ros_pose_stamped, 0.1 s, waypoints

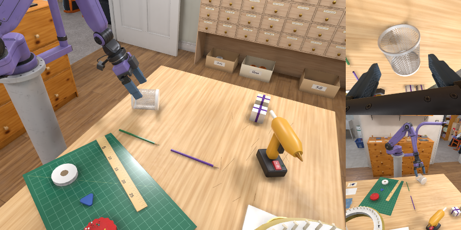R 346 200 93, 46 19 -87, -38 92 0, 94. Camera 760 -424 577, -31 71 -64, 90 43 4
pose: {position: {x: 0.3463, y: 0.1996, z: 0.0929}, orientation: {x: -0.188, y: 0.948, z: 0.051, w: 0.253}}
gripper: {position: 0.0940}

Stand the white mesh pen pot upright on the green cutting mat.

pose: {position: {x: 0.3637, y: 0.2069, z: 0.0565}, orientation: {x: -0.183, y: 0.949, z: 0.047, w: 0.252}}
